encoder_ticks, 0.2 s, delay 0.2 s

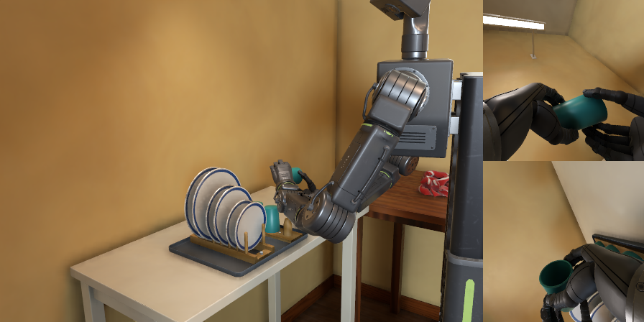R joints 0 33 -60 100 82 71 96, 416 -152 984, 63 16 76, 76 -34 -56, 54, tips 13 5 104, 18 72 105, 4 71 105, -10 67 102, -23 67 92. L joints 24 24 -66 94 23 21 12, 439 -113 997, 39 -84 -38, -21 32 -92, 44, tips 13 -11 104, 18 -68 105, 3 -67 105, -11 -63 102, -23 -63 92. Torso joints 830. Base. Camera 12 1254 1386, 38 -90 -23, -92 -38 -3
2050,2426,1369,3188,2986,2856,3140,54,13,5,104,18,72,105,4,71,105,-10,67,102,-23,67,92,2327,2322,1302,3117,2310,2289,2186,44,13,-11,104,18,-68,105,3,-67,105,-11,-63,102,-23,-63,92,830,0,0,2048

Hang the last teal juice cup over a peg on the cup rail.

2049,2426,1369,3188,2986,2856,3141,76,13,-6,104,18,84,105,4,83,105,-10,84,102,-23,83,88,2327,2322,1302,3117,2310,2289,2186,29,14,-24,103,17,-59,104,3,-63,104,-11,-62,102,-23,-63,92,830,0,0,2048
